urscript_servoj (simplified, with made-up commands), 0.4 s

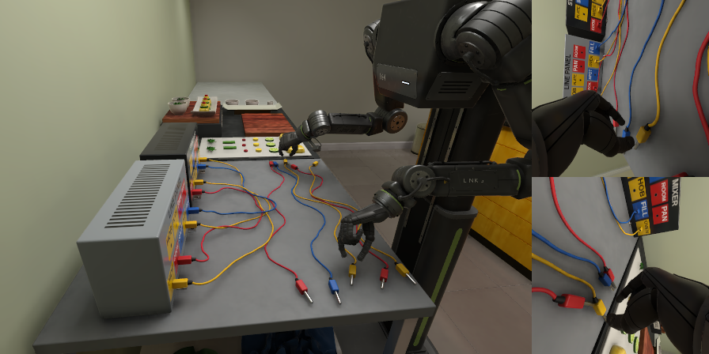R joints -29 13 -5 125 -33 -67 11, 328 -321 46, -4 -57 -82, 100 -9 1, 11, tips 13 22 104, 12 56 106, 5 36 62, -9 34 55, -18 33 50. L joints -44 11 -2 132 -18 -42 -15, 292 272 45, 24 53 -82, -91 41 0, 11, tips 13 -23 104, 13 -56 105, 5 -36 62, -8 -34 56, -18 -33 50. Torso joints 877. Base. Camera 542 731 460, -11 -89 -44, -99 11 2
right: servoj([-0.5008, 0.2212, -0.0856, 2.1856, -0.5672, -1.1654, 0.1967])
right: rq_move(219)
right: set_thumb([0.013, 0.022, 0.104])
right: set_index([0.012, 0.056, 0.106])
right: set_middle([0.005, 0.036, 0.062])
right: set_ring([-0.009, 0.034, 0.055])
right: set_little([-0.018, 0.033, 0.050])
left: servoj([-0.7735, 0.2006, -0.0320, 2.2984, -0.3222, -0.7383, -0.2612])
left: rq_move(220)
left: set_thumb([0.013, -0.023, 0.104])
left: set_index([0.013, -0.056, 0.105])
left: set_middle([0.005, -0.036, 0.062])
left: set_ring([-0.008, -0.034, 0.056])
left: set_little([-0.018, -0.033, 0.050])
set_torso([0.877])
set_base([0.000, 0.000, 0.0000])

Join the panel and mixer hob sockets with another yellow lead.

right: servoj([-0.5013, 0.2155, -0.0827, 2.1853, -0.5727, -1.1750, 0.1979])
right: set_thumb([0.013, 0.023, 0.104])
right: set_middle([0.005, 0.036, 0.063])
right: set_little([-0.017, 0.033, 0.050])
left: servoj([-0.7821, 0.1962, -0.0391, 2.2991, -0.3520, -0.7347, -0.2364])
left: set_index([0.013, -0.057, 0.105])
left: set_little([-0.018, -0.033, 0.049])
set_base([0.000, 0.000, -0.0003])
